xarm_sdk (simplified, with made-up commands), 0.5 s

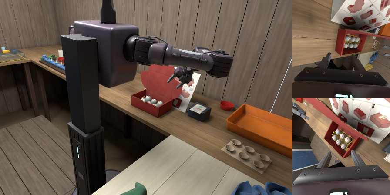R 460 -144 243, -1 62 -78, 60 -62 -50, 65. L 455 260 215, -1 -58 -81, 11 -81 58, 65. Base. Camera -549 -746 698, 70 57 -44, 65 -75 6
right.set_servo_cartesian([460.4, -144.2, 242.6, -147.6, -21.7, 30.8])
right.set_gripper_position(503)
left.set_servo_cartesian([454.8, 259.9, 215.1, 144.6, 4.1, 4.6])
left.set_gripper_position(504)
base.move(0.0, 0.0, 0.0)

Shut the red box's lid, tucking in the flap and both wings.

right.set_servo_cartesian([495.8, -150.2, 290.6, -124.5, 13.8, -9.0])
right.set_gripper_position(711)
left.set_servo_cartesian([491.7, 211.1, 284.5, 125.1, 23.7, 17.9])
left.set_gripper_position(714)
base.move(0.1, 0.0, 0.0)
